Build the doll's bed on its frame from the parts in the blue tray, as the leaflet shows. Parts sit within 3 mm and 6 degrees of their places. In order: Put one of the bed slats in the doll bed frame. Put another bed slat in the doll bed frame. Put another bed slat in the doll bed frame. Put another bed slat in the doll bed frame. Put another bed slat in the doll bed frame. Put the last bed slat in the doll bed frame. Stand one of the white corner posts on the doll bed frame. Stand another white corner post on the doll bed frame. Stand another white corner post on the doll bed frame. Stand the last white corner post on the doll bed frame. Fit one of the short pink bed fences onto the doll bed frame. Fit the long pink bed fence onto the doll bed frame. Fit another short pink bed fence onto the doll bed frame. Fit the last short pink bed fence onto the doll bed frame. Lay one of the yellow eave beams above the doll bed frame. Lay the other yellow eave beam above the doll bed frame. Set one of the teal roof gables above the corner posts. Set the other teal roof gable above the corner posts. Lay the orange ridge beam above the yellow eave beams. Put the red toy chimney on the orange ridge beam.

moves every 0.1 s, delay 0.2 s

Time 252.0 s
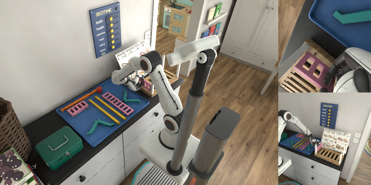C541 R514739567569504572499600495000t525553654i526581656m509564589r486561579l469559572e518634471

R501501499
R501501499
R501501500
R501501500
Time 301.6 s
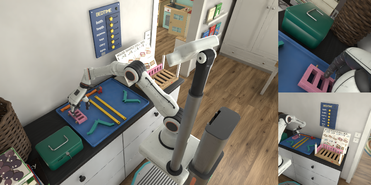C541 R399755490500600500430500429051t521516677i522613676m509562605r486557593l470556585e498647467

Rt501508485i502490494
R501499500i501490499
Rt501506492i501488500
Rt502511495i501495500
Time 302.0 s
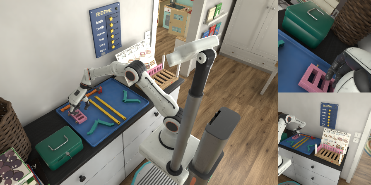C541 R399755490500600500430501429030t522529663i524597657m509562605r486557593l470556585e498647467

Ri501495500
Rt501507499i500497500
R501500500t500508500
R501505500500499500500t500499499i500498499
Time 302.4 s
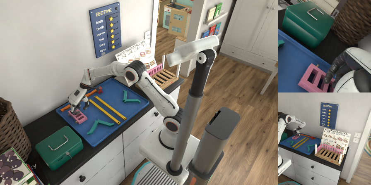C541 R399755490500600500430501429015t524539655i525588657m509562605r486557593l470556585e498647467

R501511501t500498500i500499500
R501513501499499501500t500503500
R501513501t500506500
R501510500t500504499i500498499
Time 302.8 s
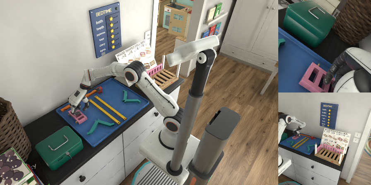C541 R399758490501600500431501428011t524542654i525585657m509562605r486557593l470556585e497649468

R501508499t501505498i501494497m500500497r500501497l501500497
R502504499t500502500i500501500m500500501r500500501l501500500
R502501500m500500501
Rr500500502
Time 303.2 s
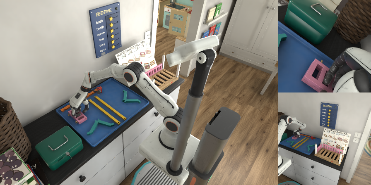C541 R399763490500600500431499428004t525547654i526583656m509562604r486557592l470556584e495651469

hold
Rt500503500i500497500
Rt500505500i500496500
Ri500495500
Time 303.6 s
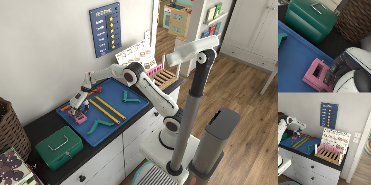C541 R399763490500600499431499428003t524549654i525585656m509562605r486557594l470556585e496651469

Rt500499500i501495500
Rt500499499i500499499
Rt501503498i501496497m500500498r500500498l500500498
Rt501508497i501494496m500499495r500500496l500500496
R501499500t501509496i501493496r500500496l501500496
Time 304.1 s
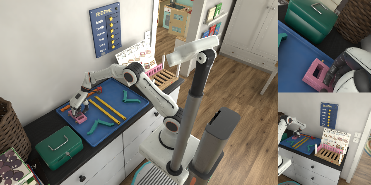C541 R399763490500600500431499428000t524550654i526581657m509561605r486557594l470556585e495651469

Rm500500495r500500496l501501496
Ri501493497m500500495r500500496l501501496
Rm500500496r500500496
Rm500500496r500501496l500501497
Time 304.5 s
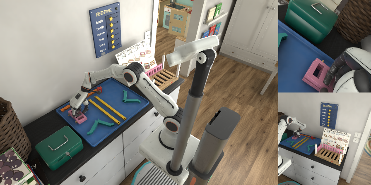C541 R399763490500600500431499428000t525552654i526581656m509561599r486557588l470556579e495651469

Rm500500496r499501496l500501497
R501497500m500500496r499501496l500501497
R501490500m500501497r499501497l500501497
R501482500
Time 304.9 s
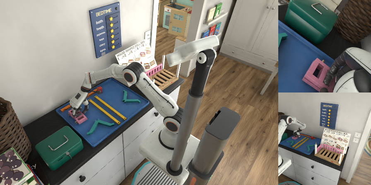C541 R399763490500600500431499428000t525552654i526581656m509561593r486558583l470558575e495651469

R501478500m500502498r500502498l500501498
R502479500
R501482500
R501487500t500508497m500501499r499502499
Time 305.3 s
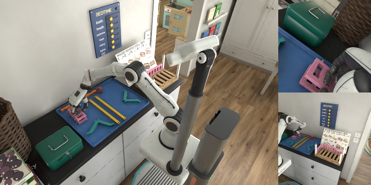C541 R399756490499600500431499428000t525552654i526581656m509563590r486559580l469559572e497649468

R501493500
hold
hold
R507489503501500499500
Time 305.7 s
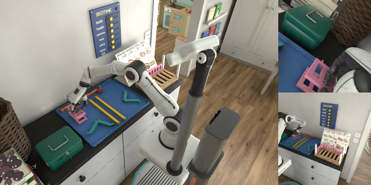C541 R399752490500600500431500428000t524553654i526581656m509564589r485561579l469559572e498647467

R514479508502501498500
R526474517505501496500
R537476526507501495500
R544477531508502495500
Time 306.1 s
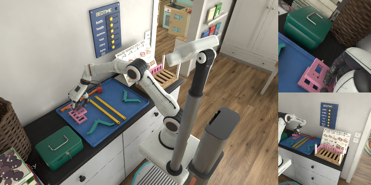C541 R403746493502600502430503428000t524553654i526581656m509564589r485561579l469559572e501644466

R548480532508502494500
R550480533509502494500
R550480532509502494500
R550477530509502494500
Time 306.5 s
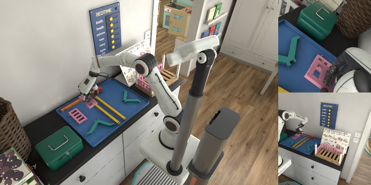C541 R422737507509599514429516431000t524553654i526581656m509564589r485561579l469559572e511634465

R550475530509502494500
R548473529509502494500
R547472528508502494500
R546471528508502494500
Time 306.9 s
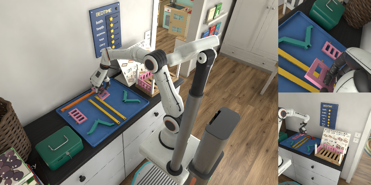C541 R444727521515595527428529437000t524553654i526581656m509564589r485561579l469559572e524626461

R546469529509503493500
R545469529509503494500
R545468530509503494500
R545470529509504494500
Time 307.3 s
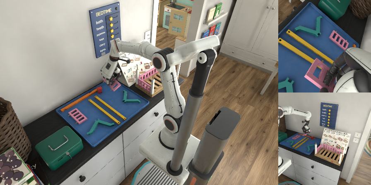C541 R463715534523590538429542444000t524553654i526581656m509564589r485561579l469559572e533621456

R545471530510504494500
R546473532510503494500
R545476533510503494500
R547479534511503493500
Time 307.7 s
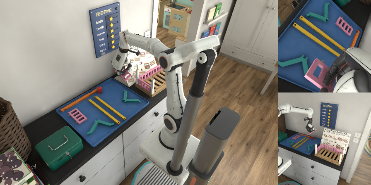C541 R483702548530582548429554454000t524553654i526581656m509564589r485561579l469559572e541618452

R547483535511503492500
R549489536511503491500
R549495537511503490500
R548502536510502489500
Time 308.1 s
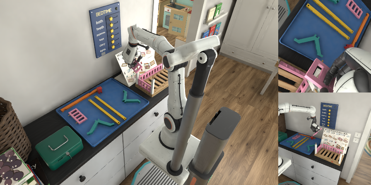C541 R503693563540571558433566466000t524553654i526581656m509564589r485561579l469559572e545617451

R549508536509501487500
R548515534508501486500
R547521532508501485500
R547527530508501484500
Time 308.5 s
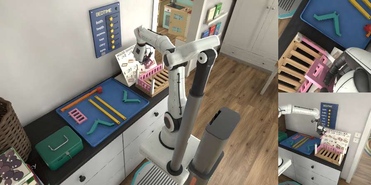C541 R525694579552555565444580477000t524553654i526581656m509564589r485561579l469559572e546618454

R545531528507501483500
R544536527506500481500
R543539527505500480500
R542539529506499480500
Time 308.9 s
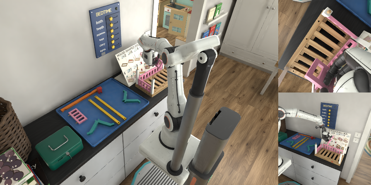C541 R546705593564535568464592486000t524553654i526581656m509564589r485561579l469559572e545621463

R540535530507498482500
R540533531505498485500
R539530531504499489500
R529531522502499493500
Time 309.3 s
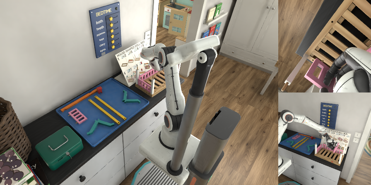C541 R564720607570510570491599494000t524553654i526581656m509564589r485561579l469559572e542629478

R517532511
R507526503500498499500
R502519499
R500510498500499500500
